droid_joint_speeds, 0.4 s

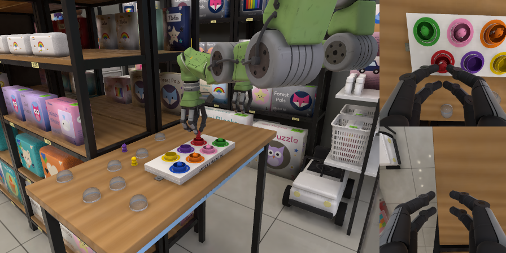R joints 28 -8 80 22 141 116 23, 482 -416 80, 0 0 -100, 0 100 0, 27, tips 18 -22 147, 18 21 147, -18 22 147, -18 -22 147. L joints -32 15 57 22 42 -119 -18, 509 -76 75, -7 0 -100, -1 100 0, 13, tips 18 14 147, 18 -15 147, -18 -8 144, -18 8 145. Torso joints 761. Base. Camera -41 649 403, 59 -74 -33, -79 -62 -2

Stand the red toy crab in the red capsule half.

[0.00, 0.02, -0.02, -0.01, 0.00, 0.00, 0.01, 0.78, 0.000, 0.000, 0.000, 0.000, 0.000, 0.000, 0.000, 0.000, 0.000, 0.000, 0.000, 0.000, -0.02, -0.13, 0.11, 0.03, 0.02, -0.03, 0.04, 1.00, 0.000, 0.000, 0.000, 0.000, 0.000, 0.000, 0.000, 0.000, 0.000, 0.000, 0.000, 0.000, 0.000, 0.020, 0.000, 0.000]
